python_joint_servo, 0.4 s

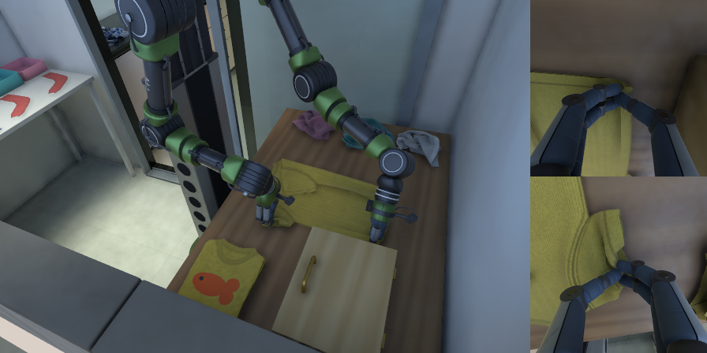R joints 8 -27 119 36 -98 83, 282 -194 16, 0 -6 -100, 4 -100 6, 0, tips 0 -5 141, 12 6 144, -12 7 144. L joints -28 35 46 39 -65 106, 590 -120 16, 0 0 -100, 0 -100 0, 0, tips 0 3 141, 12 -5 144, -12 -6 144. Torso joints 674. Base. Camera 632 -733 813, -39 61 -69, 87 48 -7
right.servo_j([0.147, -0.474, 2.083, 0.636, -1.712, 1.443])
right.gripper.move(0.000)
right.move_thumb(0.000, -0.005, 0.141)
right.move_index(0.012, 0.006, 0.144)
right.move_middle(-0.012, 0.007, 0.144)
left.servo_j([-0.487, 0.608, 0.800, 0.678, -1.136, 1.850])
left.gripper.move(0.000)
left.move_thumb(0.000, 0.003, 0.141)
left.move_index(0.012, -0.005, 0.144)
left.move_middle(-0.012, -0.006, 0.144)
torso.move(0.674)
base.move(0.000, 0.000, 0.000)

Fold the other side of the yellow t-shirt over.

right.servo_j([0.079, -0.482, 2.151, 0.611, -1.718, 1.530])
right.move_thumb(0.000, 0.010, 0.133)
right.move_index(0.012, -0.006, 0.138)
right.move_middle(-0.012, -0.007, 0.138)
left.servo_j([-0.481, 0.590, 0.837, 0.693, -1.145, 1.846])
left.move_thumb(0.000, -0.011, 0.133)
left.move_index(0.012, 0.007, 0.138)
left.move_middle(-0.012, 0.007, 0.138)
